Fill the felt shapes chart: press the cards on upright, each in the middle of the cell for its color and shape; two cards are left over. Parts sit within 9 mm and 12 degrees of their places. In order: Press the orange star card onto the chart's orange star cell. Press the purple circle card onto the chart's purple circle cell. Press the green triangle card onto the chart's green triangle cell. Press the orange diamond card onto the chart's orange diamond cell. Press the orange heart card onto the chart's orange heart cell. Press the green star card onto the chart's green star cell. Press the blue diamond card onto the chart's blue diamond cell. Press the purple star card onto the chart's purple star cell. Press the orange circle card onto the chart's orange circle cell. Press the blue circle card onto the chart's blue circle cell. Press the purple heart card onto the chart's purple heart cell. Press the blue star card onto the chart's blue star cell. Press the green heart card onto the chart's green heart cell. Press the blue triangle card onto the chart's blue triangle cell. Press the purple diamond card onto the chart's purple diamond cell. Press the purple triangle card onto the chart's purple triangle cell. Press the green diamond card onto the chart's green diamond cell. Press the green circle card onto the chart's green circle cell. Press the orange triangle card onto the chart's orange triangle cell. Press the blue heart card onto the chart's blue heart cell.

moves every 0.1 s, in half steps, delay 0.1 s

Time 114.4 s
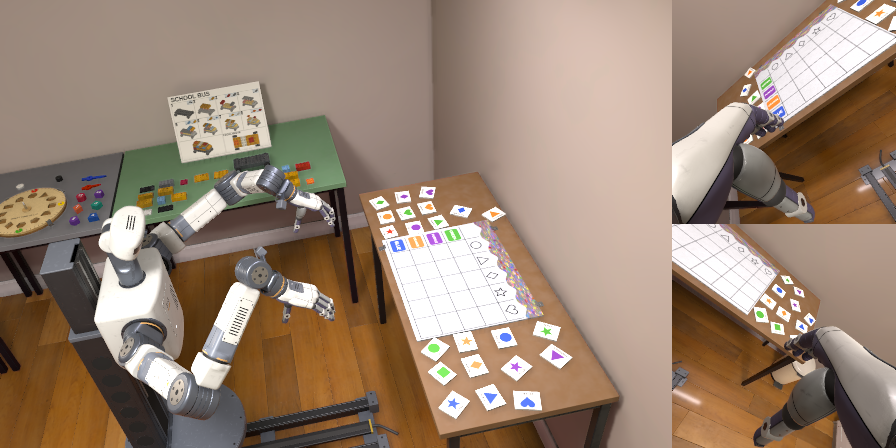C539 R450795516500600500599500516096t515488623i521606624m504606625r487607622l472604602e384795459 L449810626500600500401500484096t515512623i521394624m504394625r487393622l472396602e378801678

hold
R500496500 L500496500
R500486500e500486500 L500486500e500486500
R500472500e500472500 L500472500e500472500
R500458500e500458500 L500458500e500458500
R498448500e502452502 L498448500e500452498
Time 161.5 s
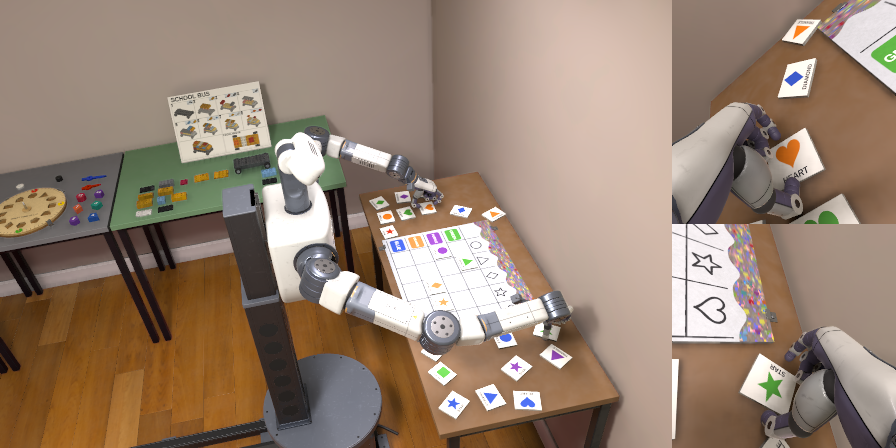C539 R620865549499600499547501588046t515505622i515589623m506543574r490540566l478539560e534811506 L550867712499600500402499482032t515486611i515421611m506457571r490460563l478460557e450797734

Lt501497495i501503496m500500504r500500504l501501503
hold
L498500500i501503498
Lt501495499i501505500l500500501
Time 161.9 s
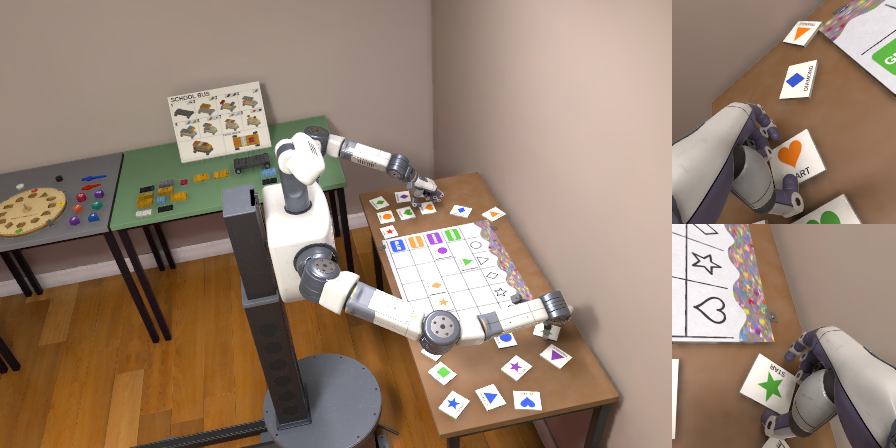C539 R620865549499600499547501588046t515505622i515589623m506543574r490540566l478539560e534811506 L550866712499600500402499482028t516483607i516424607m506457574r490460566l479461559e450797734

hold
Lt500496500i500505500
Lt500497500i500505500
Li500505500
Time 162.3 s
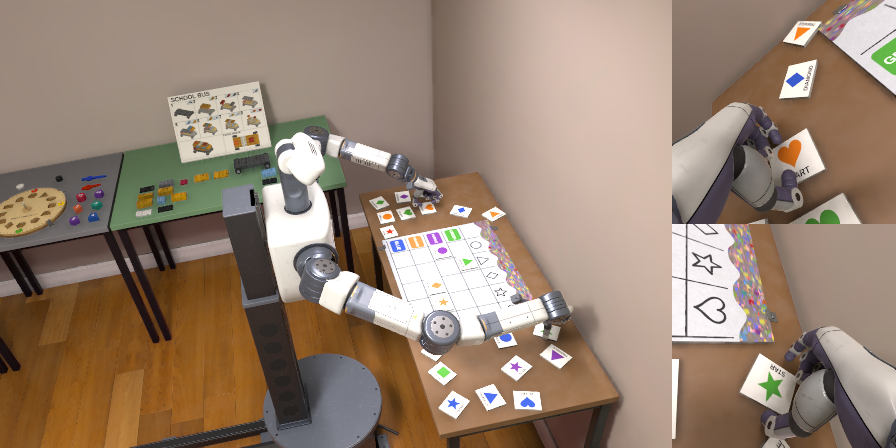C539 R620865549499600499547501588046t515505622i515589623m506543574r490540566l478539560e534811506 L549866712499600500402499482020t517478606i517430608m506457575r490460566l479461560e449797734

Li500505500
Lt501497500i501505500
Lt501496500i501505500
Lt500496500i500505500
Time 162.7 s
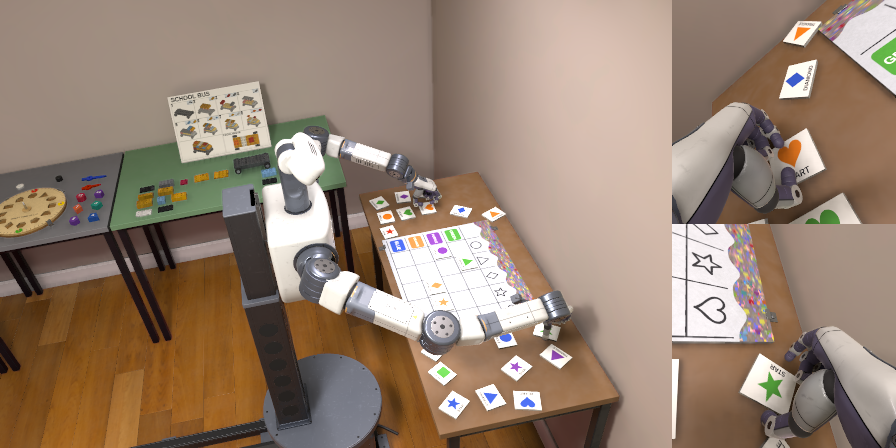C539 R620865549499600499547501588046t515505622i515589623m506543574r490540566l478539560e534811506 L549866712499600500402499482014t517475607i518436608m506457575r490460566l479461560e449797734

Lt500496500i500505500
Lt500496500i501505500
Lt500496500i501505500
Lt500496500i500505500
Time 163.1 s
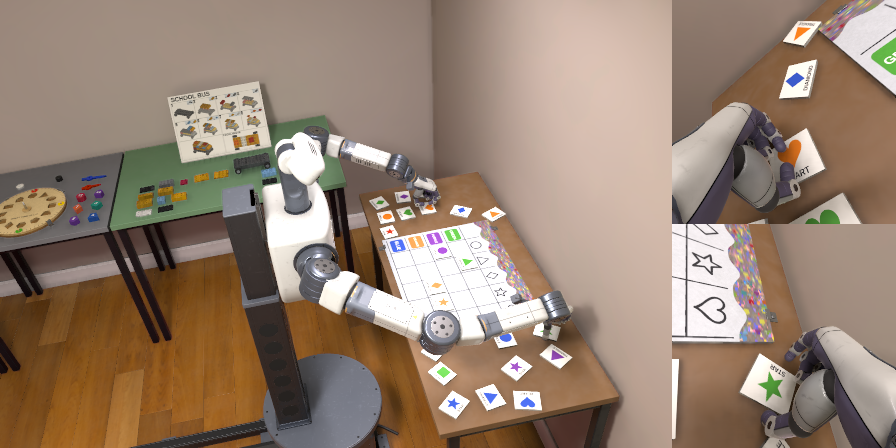C539 R620865549499600499547501588046t515505622i515589623m506543574r490540566l478539560e534811506 L549866712499600500402499482006t517470607i519442608m506457575r490460566l479461560e449797734

Lt500496500i500505500
Lt500496500i500505500
Lt500496500
L502492500t500509499i498485499
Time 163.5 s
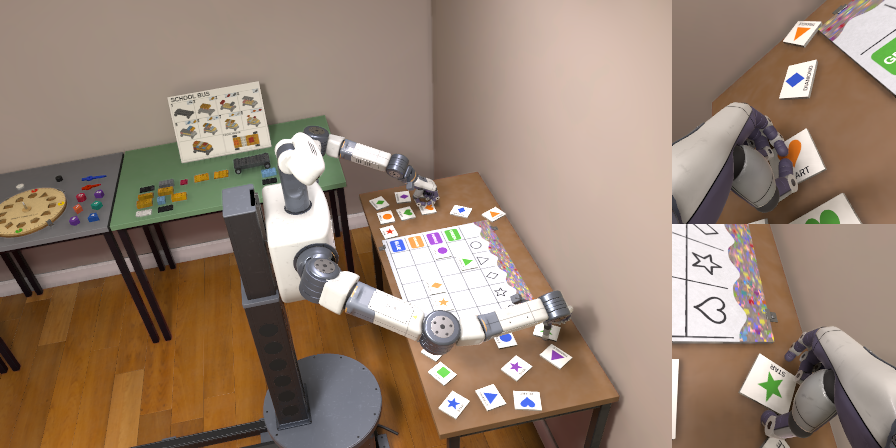C539 R620865549499600499547501588046t515505622i515589623m506543574r490540566l478539560e534811506 L549866712499600500402499482000t517465607i519448608m506457574r490460566l479461560e449797734

L502478500t499519502i497475500
L502470500t497524509i496473508
L500480500t497514507i498483508
Lt498508504i499491505
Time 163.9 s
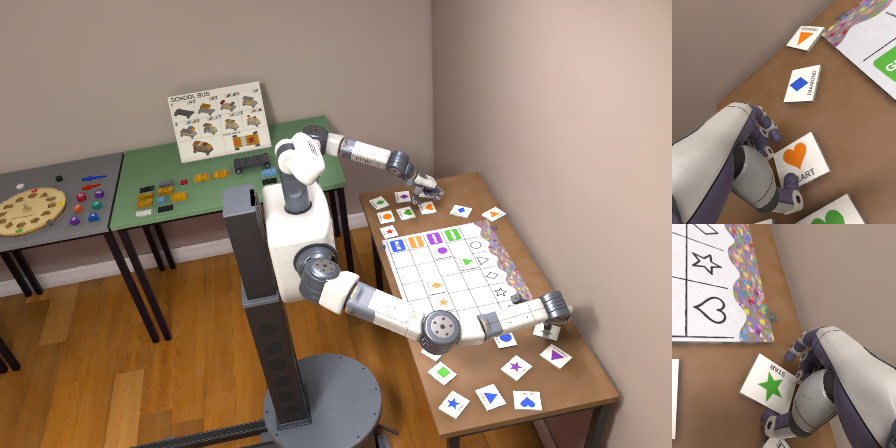C539 R620865549499600499547501588046t515505622i515589623m506543574r490540566l478539560e534811506 L550863713499600500402499482031t515485613i515421614m506457575r490460566l479461560e449796734

Lt499504501
Lt500503501
Lt500501501
Lt501502503i500497503
Lt501507506i499491507
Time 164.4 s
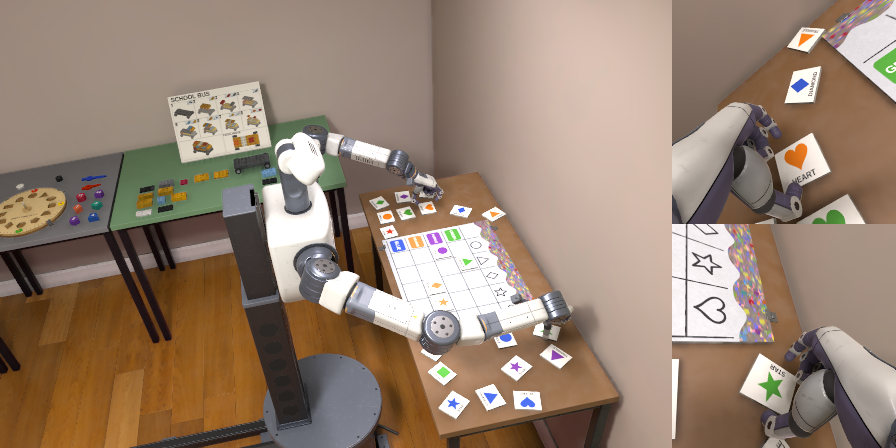C539 R620865549499600499547501588046t515505622i515589623m506543574r490540566l478539560e534811506 L550862712499600500402499482040t514491615i515416616m506457575r490460566l479461560e449796734

Lt501514508i500484508
Lt500517505i501484504
Lt498513501
Lt501506500i501496499
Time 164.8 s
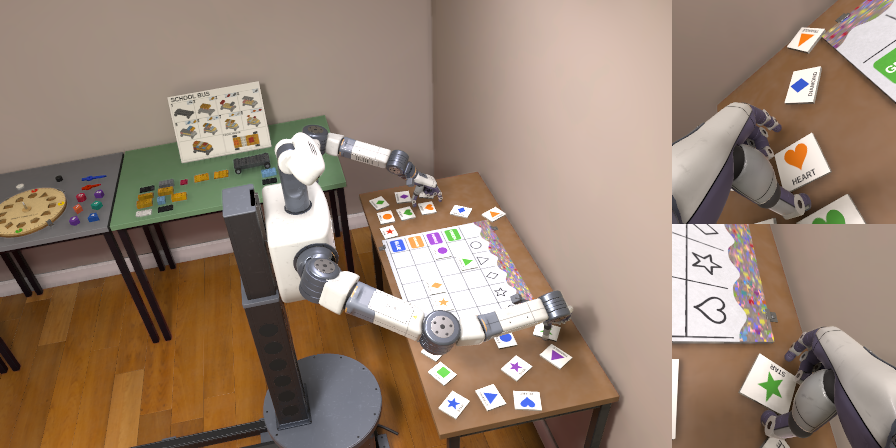C539 R620865549499600499547501588046t515505622i515589623m506543574r490540566l478539560e534811506 L550862712499600500402499482063t515505624i515398625m506457575r490460566l479461560e449796734

Lt500503500
hold
Lt500492501i500504501
Lt500486502i499512502
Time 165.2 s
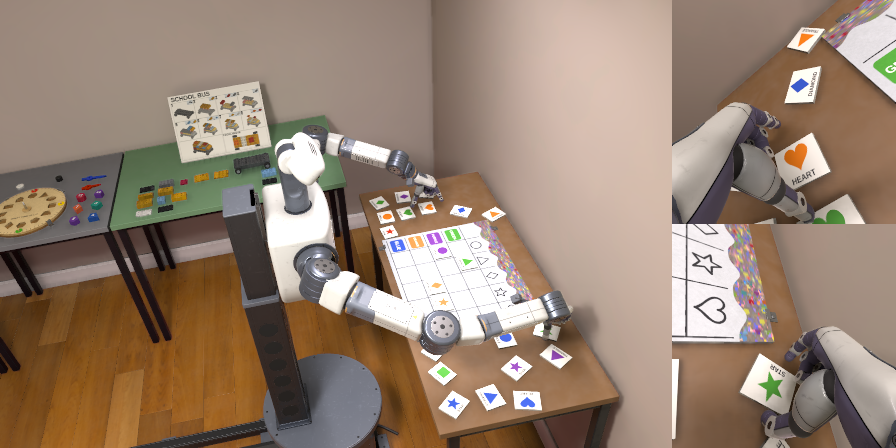C539 R620865549499600499547501588046t515505622i515589623m506543574r490540566l478539560e534811506 L550862712499600500402499482072t515513623i515395624m506457575r490460566l479461560e449796734

Lt500486501i499512501
L500502500500502500500i500507499
Lt500496500
L500504500500502500500t500493498i500495499r500500499
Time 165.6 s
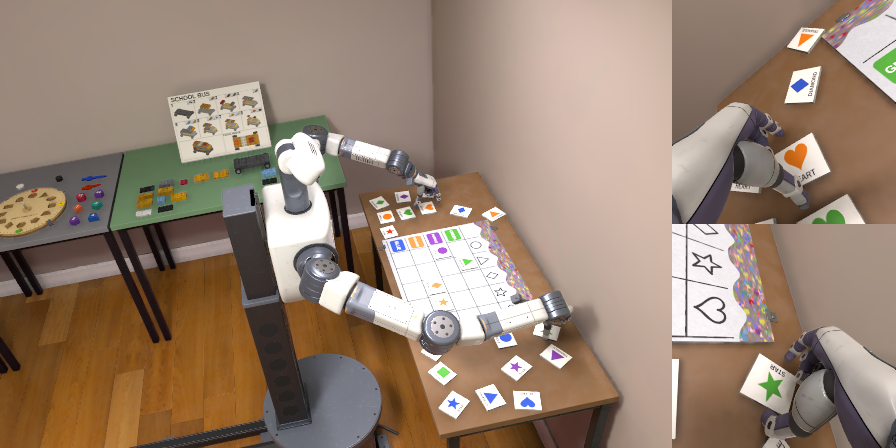C539 R620865549499600499547501588046t515505622i515589623m506543574r490540566l478539560e534811506 L550862712499600500402499482049t515497626i515410626m506457575r490460566l479461560e449796734

Lt500485498i500504502m500500498r500500498l500500498
L500502498500502498500t500499499i500504500m500500499r500500499l500500499
Lt501495500i501512500m500500499
L500502498500502500500t500507500i500496499m500500501r500500501l500500501
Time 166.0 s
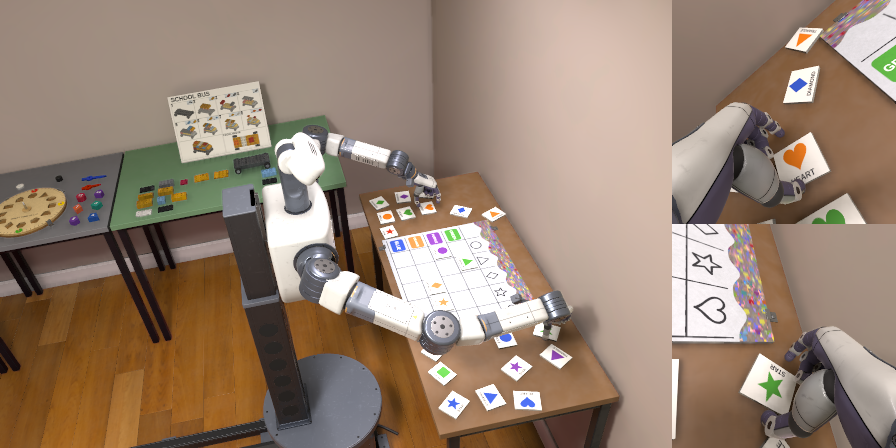C539 R620865549499600499547501588046t515505622i515589623m506543574r490540566l478539560e534811506 L550863712499600500401499483037t515486624i515412627m506457573r490460565l479461559e449796734

L500502500500502500500i500498499
L502502500
L500502500500502500500
L500502498500502500500t500501500
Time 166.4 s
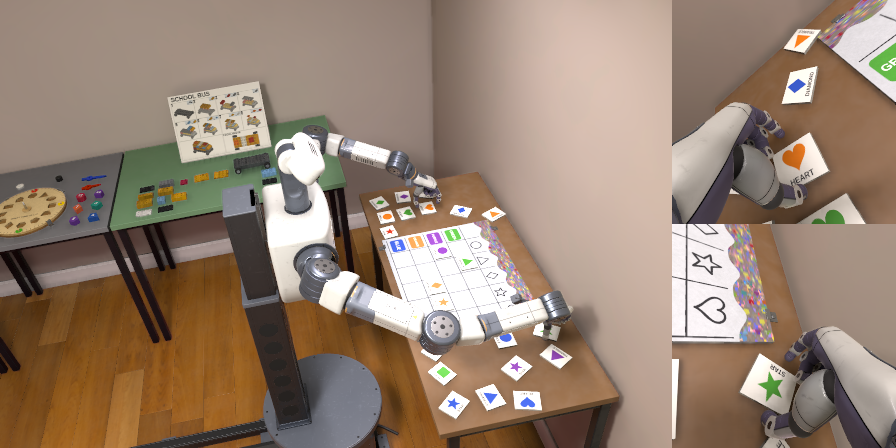C539 R620865549499600499547501588046t515505622i515589623m506543574r490540566l478539560e534811506 L550863712500600500401500485043t515493624i515413625m506457574r490460566l478461560e449796734

hold
hold
hold
L500514500t500496500i500506500
L500526500
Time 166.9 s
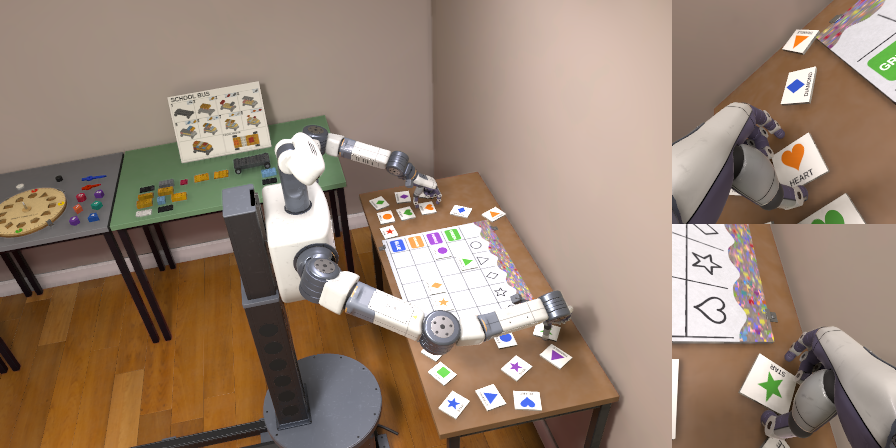C539 R620865549499600499547501588046t515505622i515589623m506543574r490540566l478539560e534811506 L550863712500600500401500485044t515494624i515413625m506457574r490460566l478461560e449796734

L500526500t500496500i500505500
L500514502t500496500
L500506502t500499500i500502500
Lt500498500i500503500m500500498r500500499l501500499
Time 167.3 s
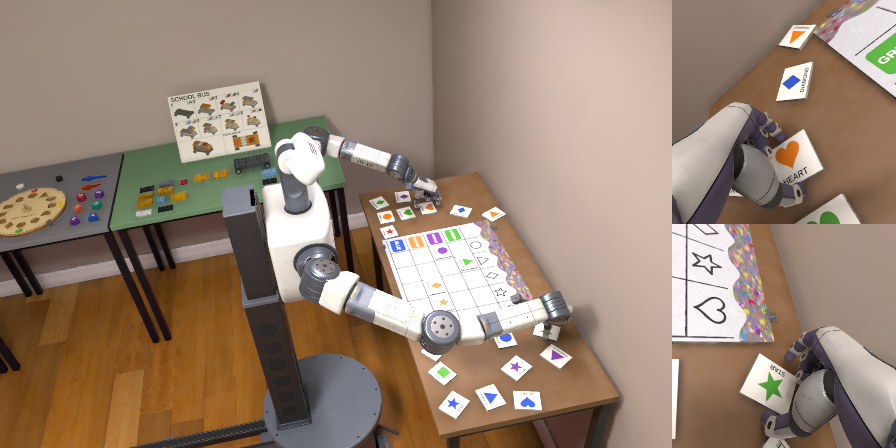C539 R620864549499600499547501588046t515505622i515589623m506543574r490540566l478539560e534811506 L550867712500600500401500486038t515490624i515419625m506457574r490460566l478461560e449797734

Lr500500498l501500498
Li500503500m500500498
Lt500497500m500500498r500499498
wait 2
L498502502
L498500502
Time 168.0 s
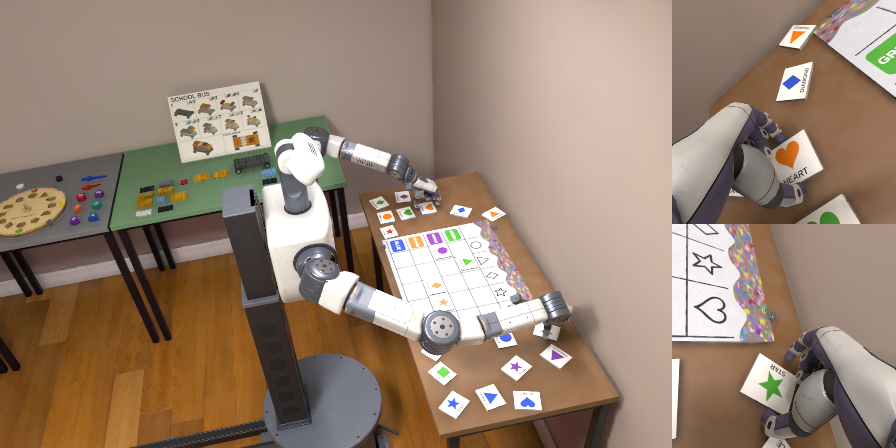C539 R620865549499600499547501588046t515505622i515589623m506543574r490540566l478539560e534811506 L550867712500600500401500486037t515490624i515420625m506457571r490459563l479461558e450797734

L500494502
L500488502i500503500l500499499
L500480500t500497500
L500476500
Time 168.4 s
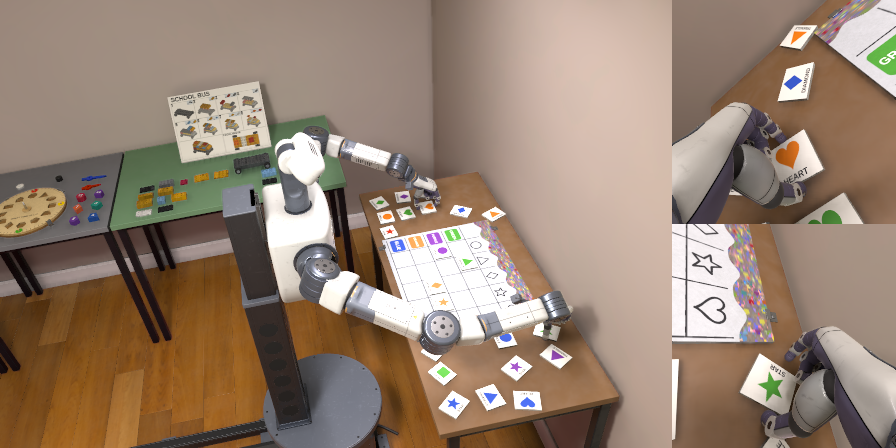C539 R620865549499600499547501588046t515505622i515589623m506543574r490540566l478539560e534811506 L550866712500600500401500485036t515489624i515421625m506457571r490459563l479460557e449797734

L500482500
L500492500
hold
hold
hold
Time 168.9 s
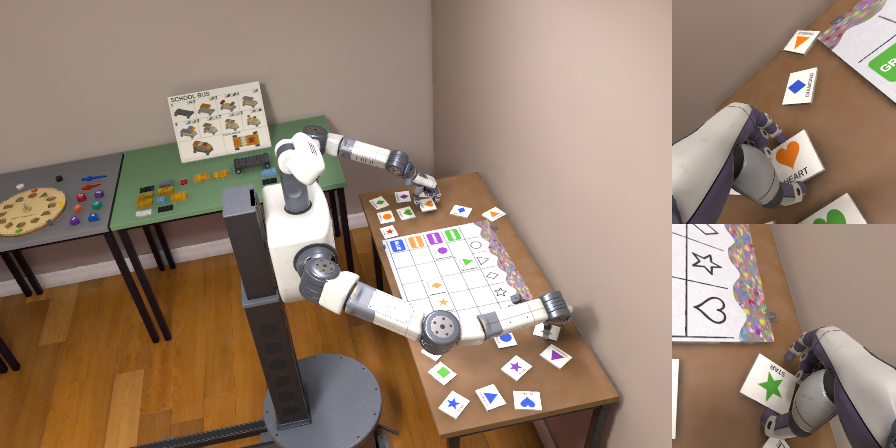C539 R620865549499600499547501588046t515505622i515589623m506543574r490540566l478539560e534811506 L550863712500600500401500485035t515489624i515421625m506457571r490459563l479460557e449796734

Rt500498501i500503501
Rt500493502i500508502
Rt500487502i500512502
Rt500486500i500509501
Rt500490499i500508499
hold
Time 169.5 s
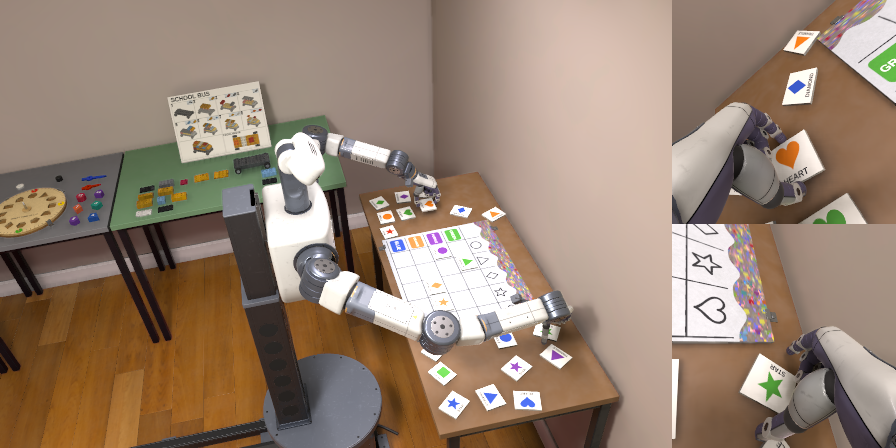C539 R620865549499600499547501588067t515491624i515602625m506543574r490540566l478539560e534811506 L550863712500600500401500485035t515489624i515421625m506457571r490459563l479460557e449796734

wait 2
R500498500t500506502i500494502 L500488484
R500496500t500512502i500488502 L500476463
Rt500511501i500488501 L500472434
R498496498500500498500t500511500i500489500 L501478414
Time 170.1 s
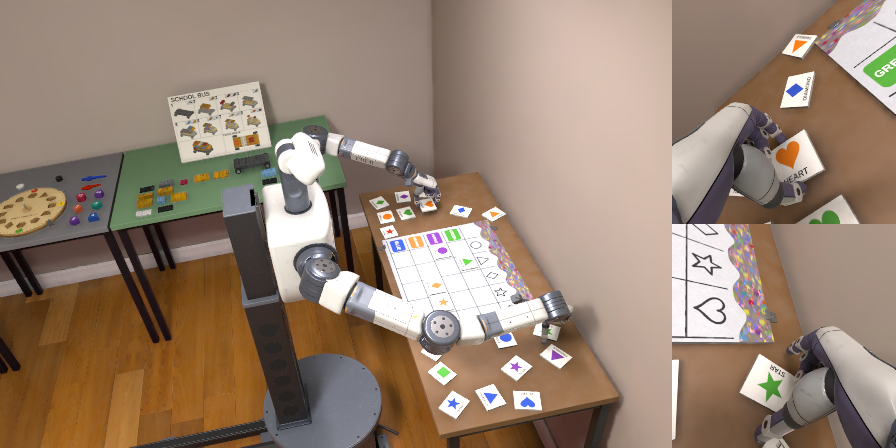C539 R620864549499600499547501588063t515493625i515599626m506543574r490540566l478539560e534811506 L550861709500600500401500485035t515489624i515421625m506457571r490459563l479460557e449796734

Rt500501500i501500500 L501486394
Rt500502500i500498500m500500499r500500498l501500499 L500492383
Rm500500501r500501500l501500500 L499498377e568522482
Rt500503500i500497500m500500499r500500499l500500499 L501500377
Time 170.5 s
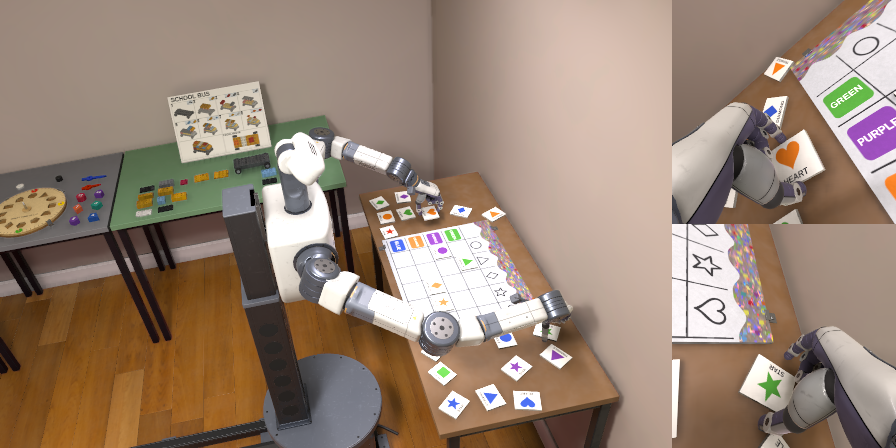C539 R620864549500600499547500588052t515501625i515592626m506543574r490540566l479539559e533811505 L550857690500600500401500485035t515489624i515421625m506457571r490459563l479460557e456799733

Rm500500498r500500499l500500499 L501500375
Rt500502500i500499500m500500501r500500501l500500501 L500500373
Rt500501500i500498500m500500501r500500501l500500501 L499500375
Rm500500499r500500499l500500499 L499500375e598534440
